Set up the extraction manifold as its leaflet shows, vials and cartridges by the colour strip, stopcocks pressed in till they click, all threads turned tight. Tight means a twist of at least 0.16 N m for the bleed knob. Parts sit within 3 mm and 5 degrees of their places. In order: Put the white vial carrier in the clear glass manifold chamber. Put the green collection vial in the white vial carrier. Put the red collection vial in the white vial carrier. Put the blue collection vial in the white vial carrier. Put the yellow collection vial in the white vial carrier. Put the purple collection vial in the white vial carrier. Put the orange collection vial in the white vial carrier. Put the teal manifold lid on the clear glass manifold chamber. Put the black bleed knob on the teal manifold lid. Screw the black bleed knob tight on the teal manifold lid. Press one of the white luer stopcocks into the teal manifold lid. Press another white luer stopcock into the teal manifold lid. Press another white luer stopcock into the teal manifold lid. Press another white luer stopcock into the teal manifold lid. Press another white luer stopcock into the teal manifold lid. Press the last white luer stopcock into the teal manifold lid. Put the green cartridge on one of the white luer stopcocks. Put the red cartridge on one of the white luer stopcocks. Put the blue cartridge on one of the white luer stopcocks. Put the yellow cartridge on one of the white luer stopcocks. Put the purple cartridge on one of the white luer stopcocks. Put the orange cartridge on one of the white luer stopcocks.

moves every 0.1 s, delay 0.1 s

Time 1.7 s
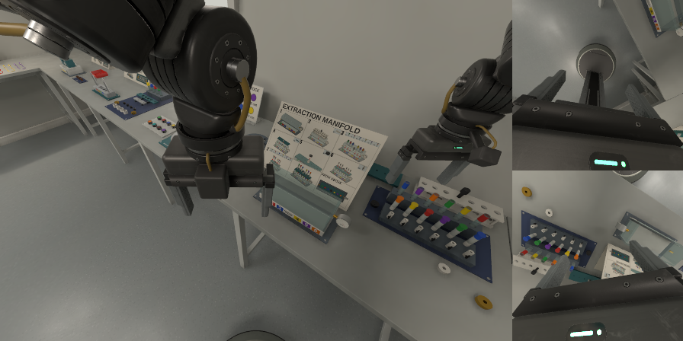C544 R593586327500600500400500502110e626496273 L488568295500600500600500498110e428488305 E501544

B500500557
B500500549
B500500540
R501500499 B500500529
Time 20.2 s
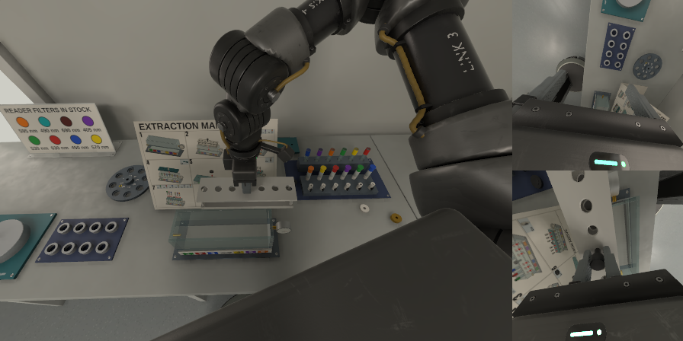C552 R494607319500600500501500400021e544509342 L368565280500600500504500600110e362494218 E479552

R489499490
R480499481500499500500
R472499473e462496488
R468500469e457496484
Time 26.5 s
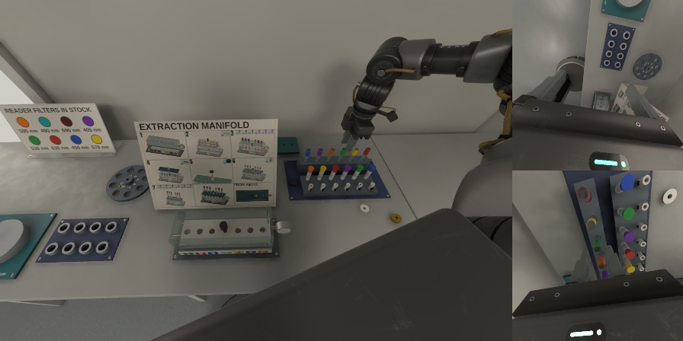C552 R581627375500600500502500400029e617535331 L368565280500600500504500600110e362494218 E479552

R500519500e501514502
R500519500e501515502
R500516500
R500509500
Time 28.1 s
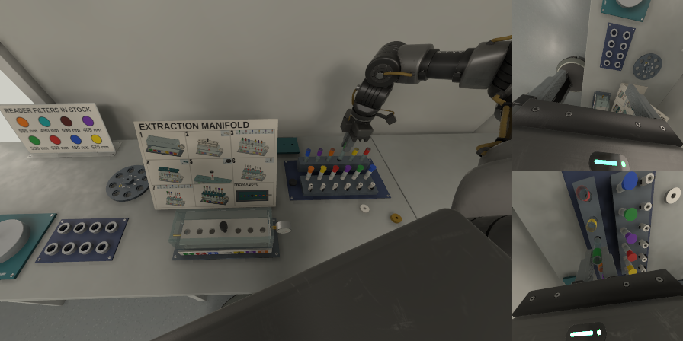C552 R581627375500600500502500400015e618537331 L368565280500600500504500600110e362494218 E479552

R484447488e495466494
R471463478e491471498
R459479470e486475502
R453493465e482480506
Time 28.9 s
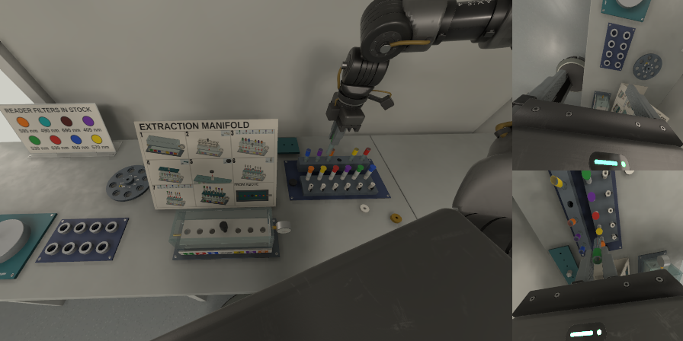C552 R557605357501600500502500400015e609519331 L368565280500600500504500600110e362494218 E479552

R450501463
R449501462e454487516
R449500463e449486514
R449500464e443487512
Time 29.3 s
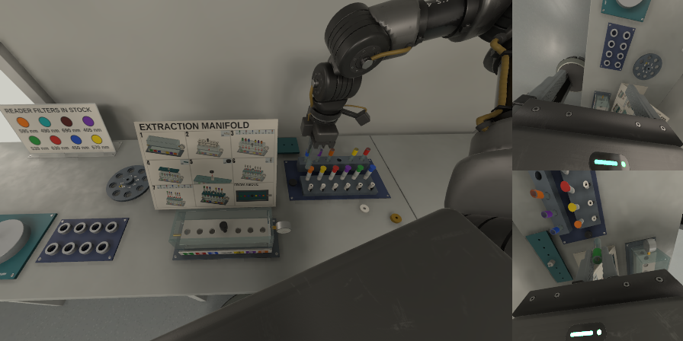C552 R537605342500600500502500400015e594514338 L368565280500600500504500600110e362494218 E479552

R448501466e440490510
R445501469e437493509
R444501472e436499507
R443500475
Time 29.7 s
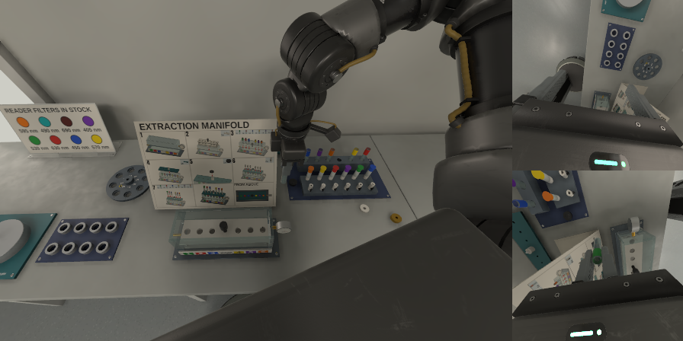C552 R517605330500600500502500400015e570509342 L368565280500600500504500600110e362494218 E479552

R443500476
R443500477
R444500477
R443500478
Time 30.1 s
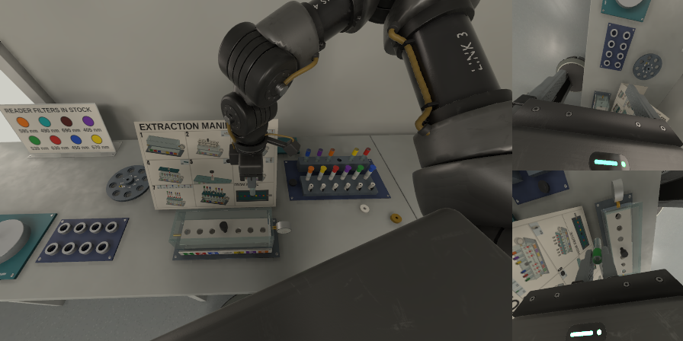C552 R494605320500600500502500400015e545510342 L368565280500600500504500600110e362494218 E479552

R443500478e443500481
R443500478
R444500478
R444503478
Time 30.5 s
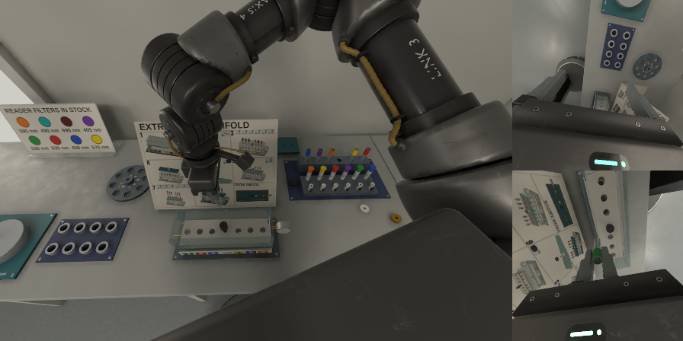C552 R472605312500600500502500400015e523510335 L368565280500600500504500600110e362494218 E479552

R447507479
R461513484
R477516491e476511487
R491512497
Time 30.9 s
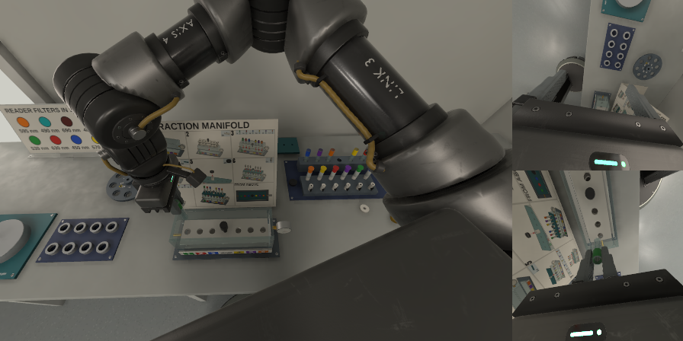C552 R452608304501600500502500400015e504514327 L368565280500600500504500600110e362494218 E479552

R498505500
hold
hold
hold
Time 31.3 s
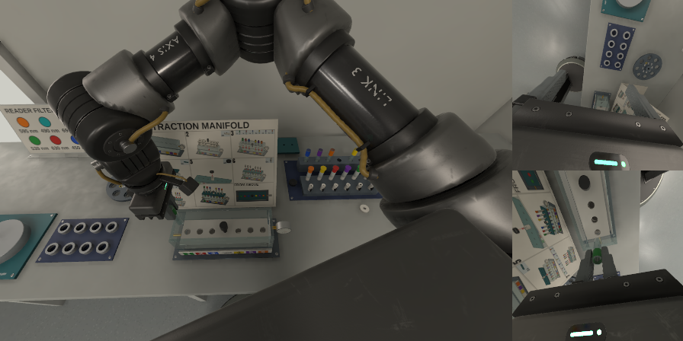C552 R449611303500600500502500400015e501516325 L368565280500600500504500600110e362494218 E479552

hold
R501509500500500499500
R501519500
R501531500500500498500
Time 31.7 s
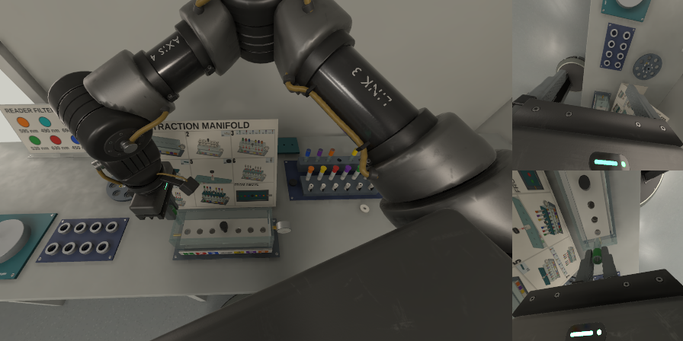C552 R449612303500600500502500400015e501517325 L368565280500600500504500600110e362494218 E479552

R500536501
R500534500
R500526500
R500521500
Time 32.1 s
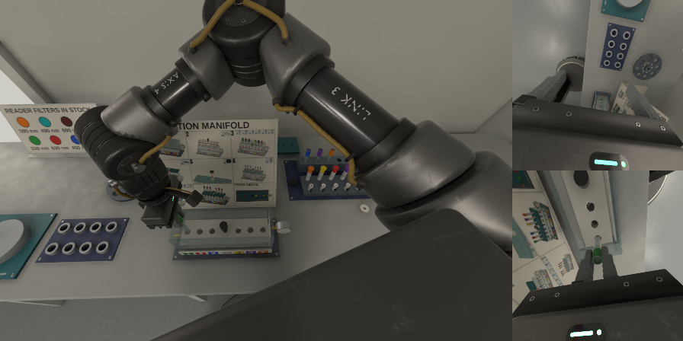C552 R450625303502600500502499400015e498526326 L368565280500600500504500600110e362494218 E479552

R501520500
R501522500e494513498
R500523500e494514498
R500520500
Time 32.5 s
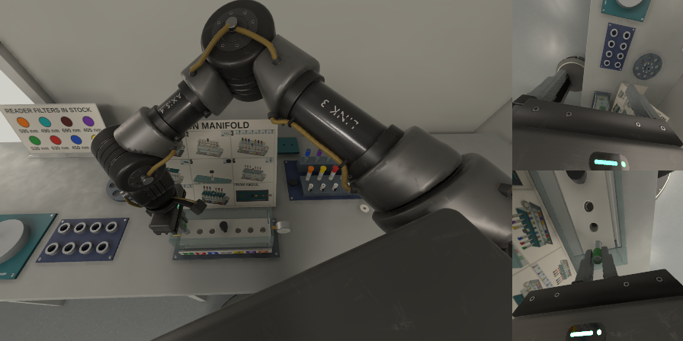C552 R449633303502600500502500400015e495532327 L368565280500600500504500600110e362494218 E479552

R500514500
R500507500
hold
hold
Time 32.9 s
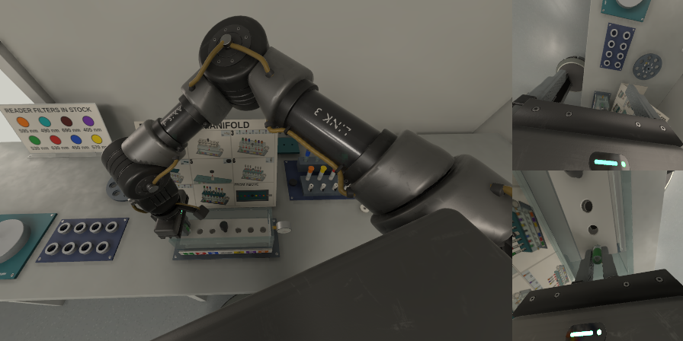C552 R449639303502600500502500400016e494536327 L368565280500600500504500600110e362494218 E479552

hold
R500502500500500500515
hold
hold
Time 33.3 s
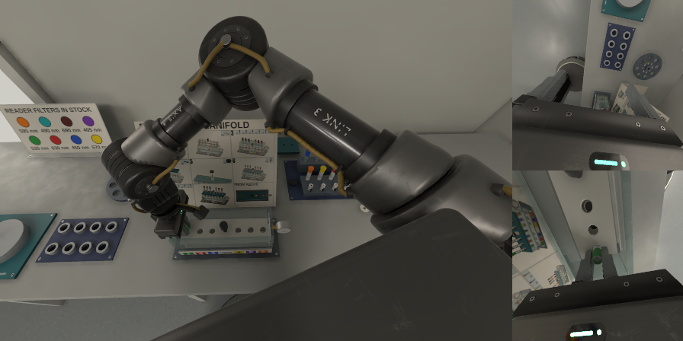C552 R449639303502600500502500400015e494536327 L368565280500600500504500600110e362494218 E479552

hold
R500499500
R500491500
R501482500
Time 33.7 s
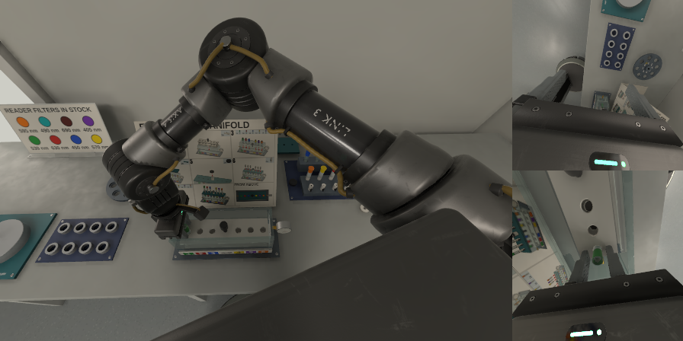C552 R449639303502600500502500400030e494536326 L368565280500600500504500600110e362494218 E479552

R500470500
R504463501
R520467506
R539478512e534477520
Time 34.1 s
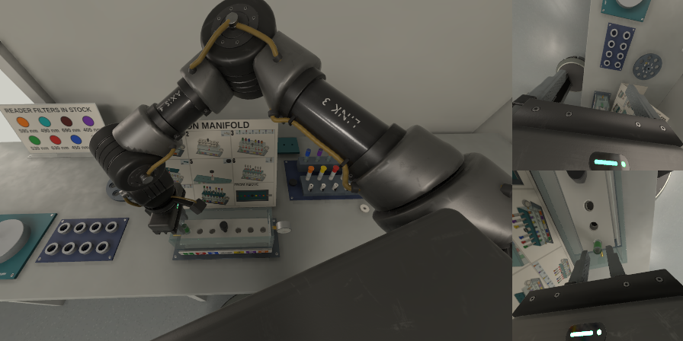C552 R450629303502600500502500400030e497529327 L368565280500600500504500600110e362494218 E479552

R552490518e542484526
R557496520e546490527
R559500521e550495527
R558500520e551496524
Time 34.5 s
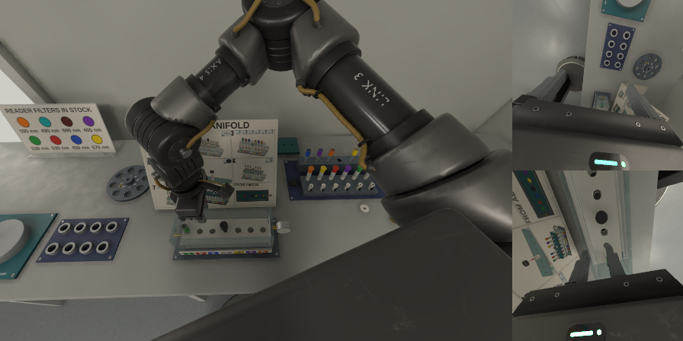C552 R467623309501600500502500400030e512523336 L368565280500600500504500600110e362494218 E479552

R557500519e552496521
R558500519e554496518
R558500519
R559500520500500500500
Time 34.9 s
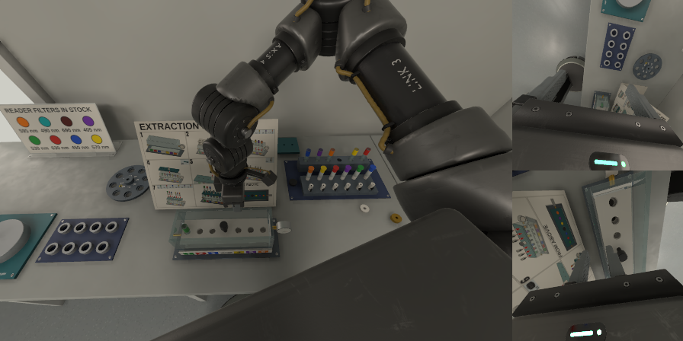C552 R490623317501600500502500400030e533521344 L368565280500600500504500600110e362494218 E479552

R558500520
R558500520
R557500520e565501499
R557500521
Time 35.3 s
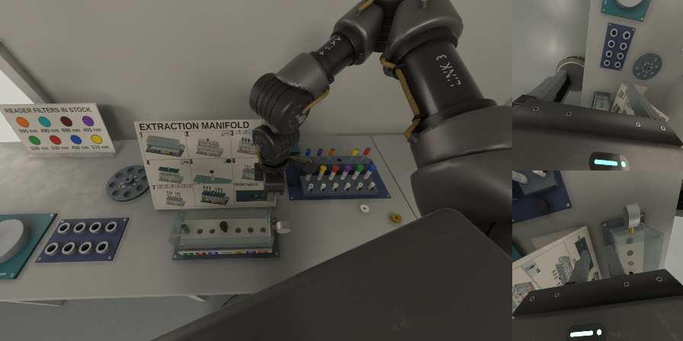C552 R513623324501600500502500400030e558522348 L368565280500600500504500600110e362494218 E479552

R556500524
R555500526
R553500529
R552500531e564517479
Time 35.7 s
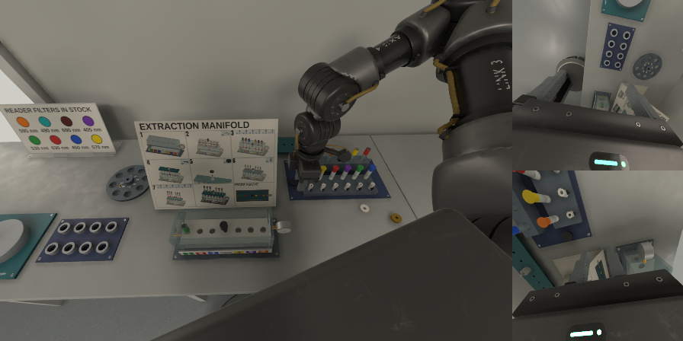C552 R535623333501600500502500400030e586524345 L368565280500600500504500600110e362494218 E479552

R552500532
R552500533
R552500533501500500500
R551500533
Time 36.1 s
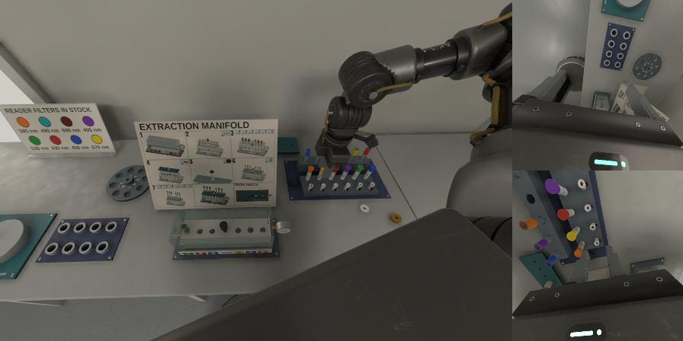C552 R556623346501600500502500400030e610530335 L368565280500600500504500600110e362494218 E479552

R552500533e531509477
R552499533e523507481
R551499533e520506483
R551499533e514507488
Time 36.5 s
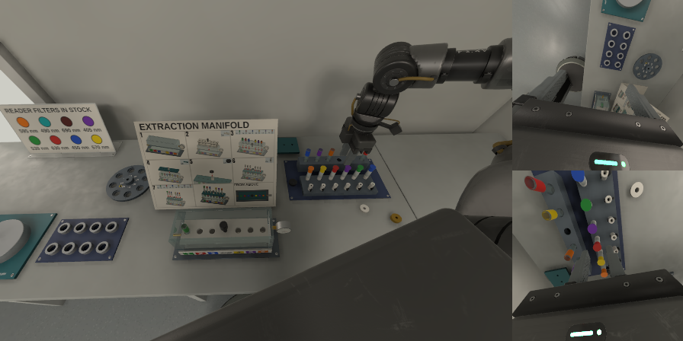C552 R576623358500600500502500400030e623534326 L368565280500600500504500600110e362494218 E479552

R551500534e509504492
R548502533e504504497
R538506526e500504501
R525509518e498504503
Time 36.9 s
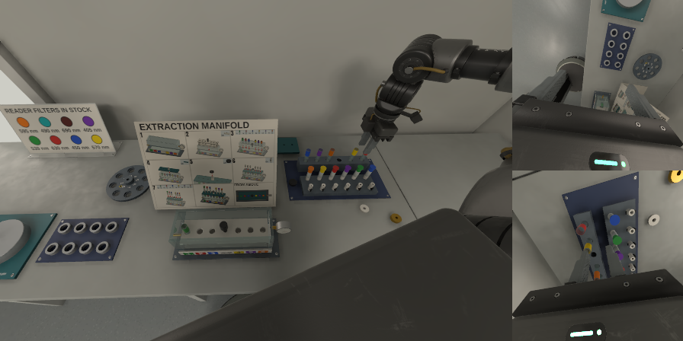C552 R596624370500600500502500400030e627537322 L368565280500600500504500600110e362494218 E479552

R512506510e498501502
R504502504e499500501
Re500500500
R499499500500500500500
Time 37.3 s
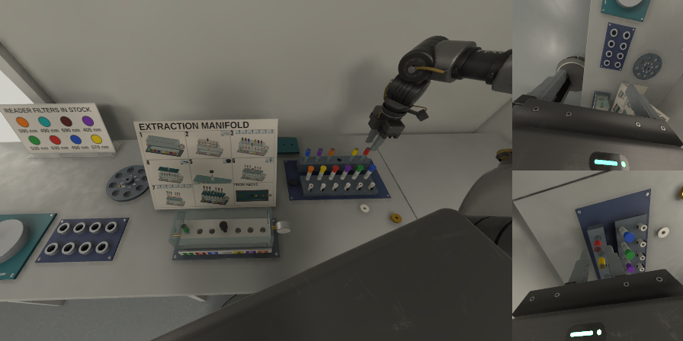C552 R603626375500600500502500400030e627538322 L368565279500600500504500600110e362494218 E479552

hold
hold
R500506500
R500512500
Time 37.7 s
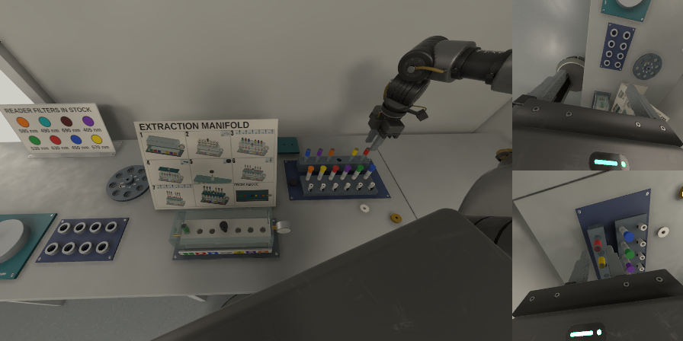C552 R603626375500600500502500400030e627538323 L368565280500600500504500600110e362494218 E479552

R500517500
R500519500
R500519500e500512502
R500516500e501513501
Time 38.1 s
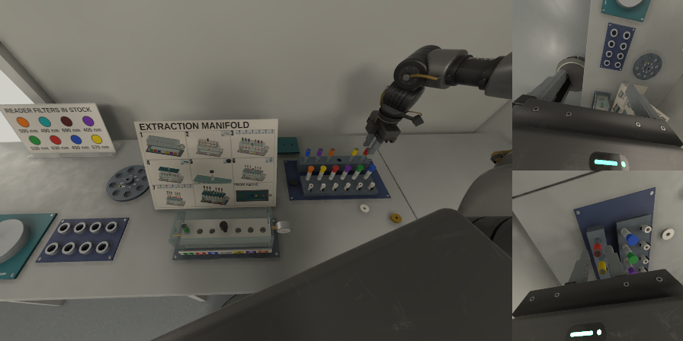C552 R603632375500600500502500400030e626540324 L368565280500600500504500600110e362494218 E479552

R500510500
hold
hold
R499499500500500501482
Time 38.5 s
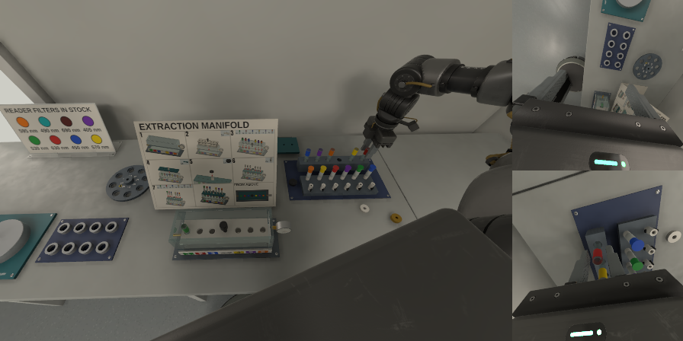C552 R603637375500600500502500400030e626543324 L368565280500600500504500600110e362494218 E479552

hold
R500500500
hold
R500498500
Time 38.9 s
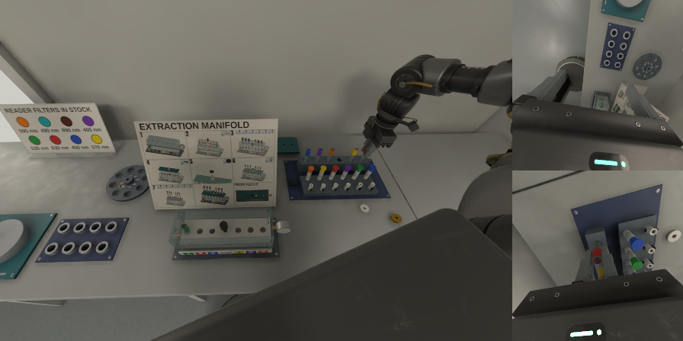C552 R603636375499600500502500400015e626543324 L368565280500600500504500600110e362494218 E479552

R500486500
R500470500500500499496
R500454499
R499446498
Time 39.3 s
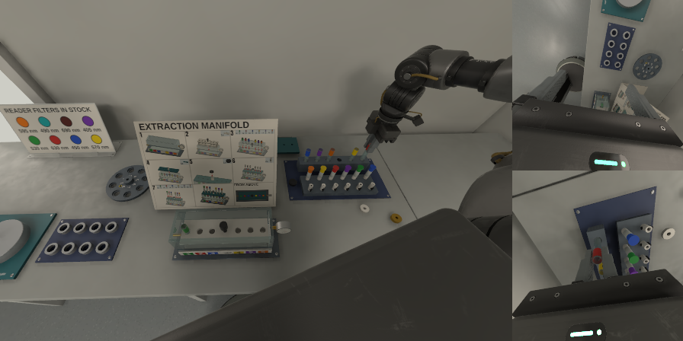C552 R603629375500600500502500400015e627542323 L368565279500600500504500600110e362494218 E479552

R492444496500500500500e499473495
R483448491e495465496
R468463484e494469497
R455478477e492479501
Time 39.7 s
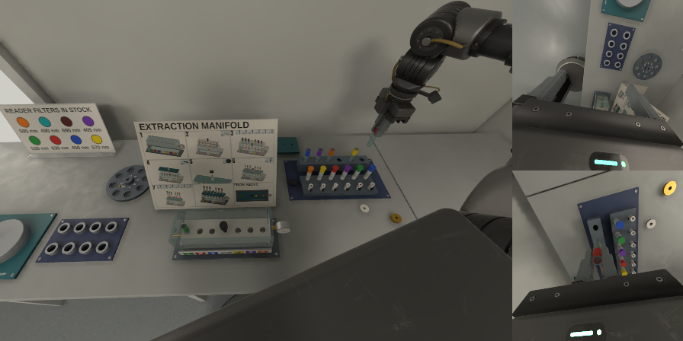C552 R599608373500600501502501400015e627532321 L368565280500600500504500600110e362494218 E479552

R448492473e490488506
R447498473e487491510
R445501472e483489513
R444501472e478488516
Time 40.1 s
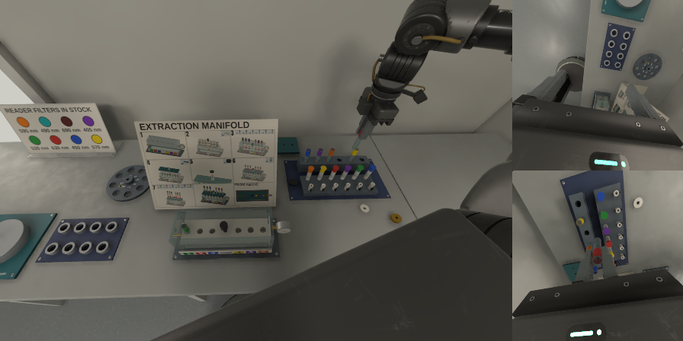C552 R579605363501600501502501400015e623526322 L368565280500600500504500600110e362494218 E479552

R444500472e473487518
R445500472e469487519
R444501472e464486520
R444501472e459486521
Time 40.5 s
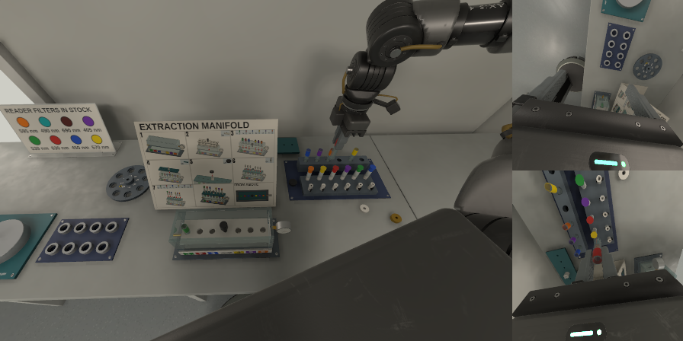C552 R558605353501600501502501400015e613520329 L368565280500600500504500600110e362494218 E479552

R444501472e454487521
R444501472e451487520
R444501472e447488518
R444500472e444489516
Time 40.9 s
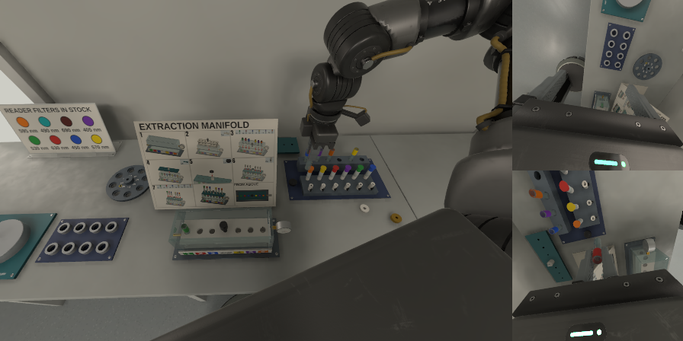C552 R536605342501600501502501400015e595514337 L368565280500600500504500600110e362494218 E479552

R444500471e441490513
R445500471e439492509
R445501472e438493505
R445500473e438494501
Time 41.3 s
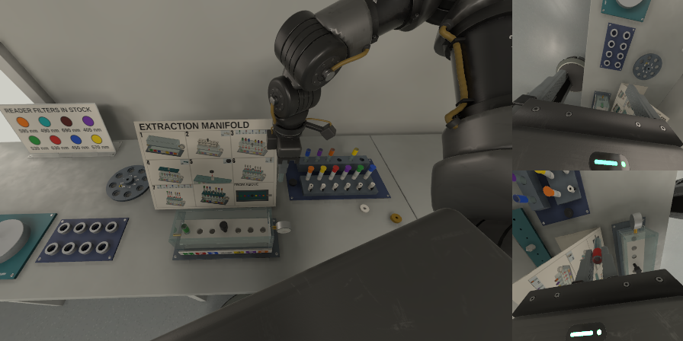C552 R515605331501600501502501400015e572510342 L368565280500600500504500600110e362494218 E479552

R446500473e438496498
R446500472e440498495
R446500472e440499490
R446500472e442500486
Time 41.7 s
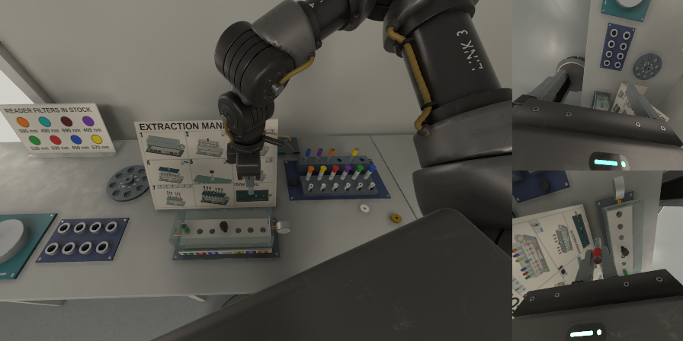C552 R493605321500600500502500400015e547508342 L368565280500600500503500600110e362494218 E479552

R446500472e444501483
R447500473e447502481
R447503473e447505479
R450507475e451508478
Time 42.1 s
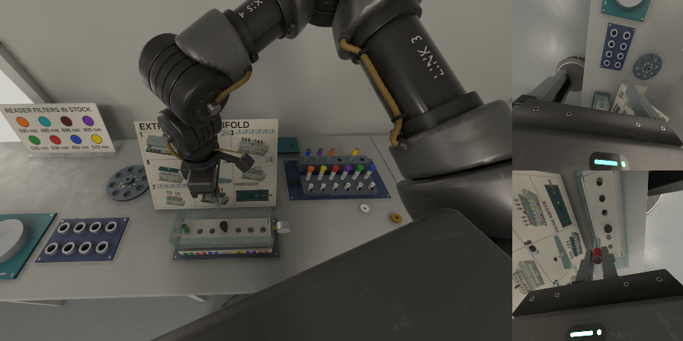C552 R472605310501600500502500400015e525508336 L368565280500600500504500600110e362494218 E479552

R463513481
R478516489
R492512496
R499505500
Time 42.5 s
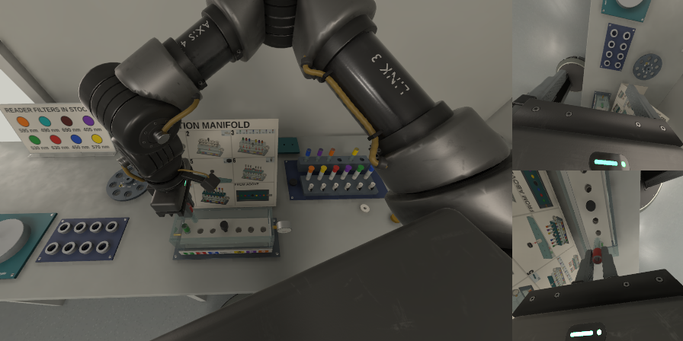C552 R459610303501600500502500400015e509513329 L368565280500600500504500600110e362494219 E479552

hold
hold
hold
R499509500
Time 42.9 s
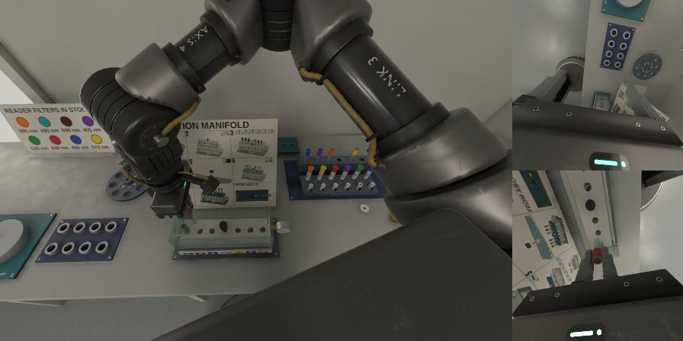C552 R459611303500600500502500400015e508514329 L368565280500600500504500600110e362494218 E479552

R499519500
R500531500
R500536500
R500534500
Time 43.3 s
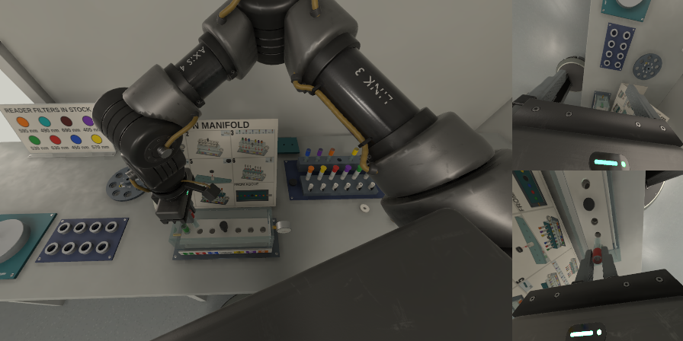C552 R458619303500600500502500400015e506519330 L368565280500600500504500600110e362494218 E479552

R499525500e492516500
R500521500
R500521499
R501522499
